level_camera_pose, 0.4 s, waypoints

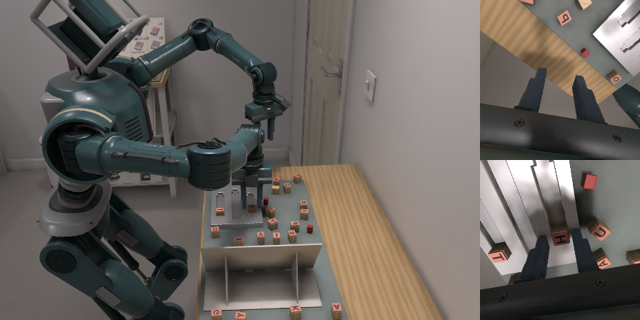R 15 699 1024, 0 100 -5, 100 0 4, 31. L 61 594 1234, 0 100 0, -87 1 -50, 36. Base. Camera 751, -1 48 88, 100 3 0
R504675506500600495600500504031 L515648559500600500413501450036 B500500500

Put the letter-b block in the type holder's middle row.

R510662507502600496592500538031 L525649565501600500413501450036
